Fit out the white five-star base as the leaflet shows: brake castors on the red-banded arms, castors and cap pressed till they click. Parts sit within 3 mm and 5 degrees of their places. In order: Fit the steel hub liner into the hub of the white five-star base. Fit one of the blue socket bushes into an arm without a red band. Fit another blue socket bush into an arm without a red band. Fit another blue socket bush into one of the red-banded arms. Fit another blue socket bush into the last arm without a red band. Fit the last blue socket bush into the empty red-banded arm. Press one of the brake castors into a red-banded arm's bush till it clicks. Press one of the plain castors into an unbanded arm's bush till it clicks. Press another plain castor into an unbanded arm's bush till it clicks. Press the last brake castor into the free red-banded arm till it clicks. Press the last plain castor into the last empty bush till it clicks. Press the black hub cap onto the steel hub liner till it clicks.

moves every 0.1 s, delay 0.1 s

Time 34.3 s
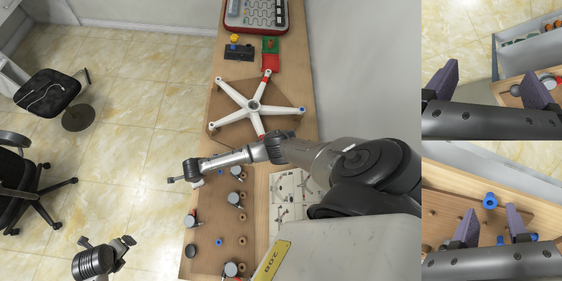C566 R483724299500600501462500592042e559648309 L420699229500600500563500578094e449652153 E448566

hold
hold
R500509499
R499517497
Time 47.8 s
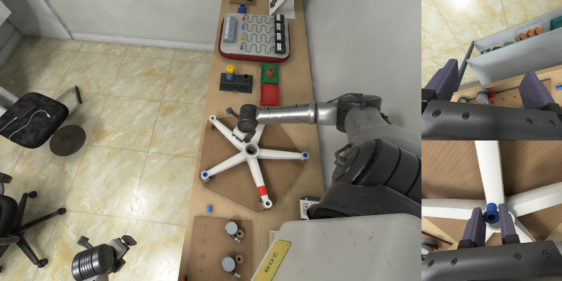C566 R535703343499600500566500575023e606621323 L420699229500600500563500578094e449652153 E448566

hold
hold
hold
R507500509500504500500
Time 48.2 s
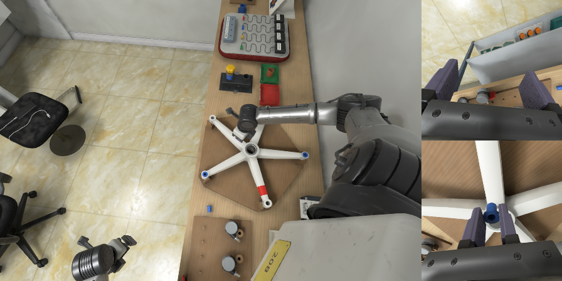C566 R535703344499600501566500575023e606621323 L420699229500600500563500578094e449652153 E448566

R514500520500508500500
R523500532500513500500
R529499541500517500500
R533500546500519500500
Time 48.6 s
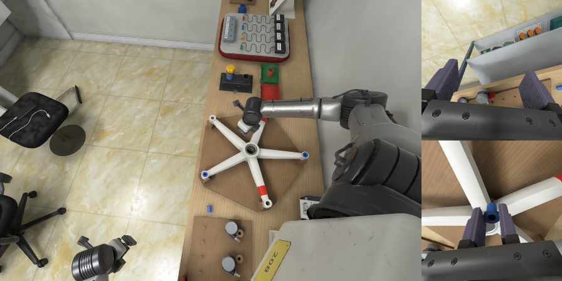C566 R543703354499600500577500564023e608618324 L420699229500600500563500578094e449652153 E448566

R534500548500519500500
R534500547500519500500
R533499547500519500500
R533499546501519500500
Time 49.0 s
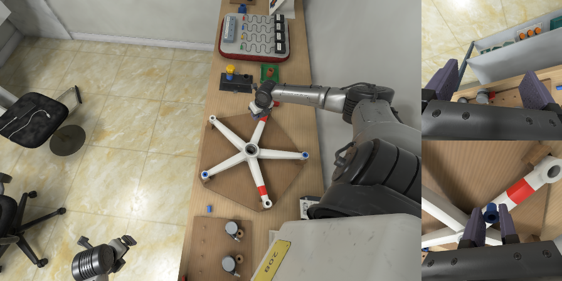C566 R558703374499600500592501539023e609614326 L420699229500600500563500578094e449652153 E448566

R531500543501518500500
R524500533500514500500
R516500522500509499500
R508501511500505499500
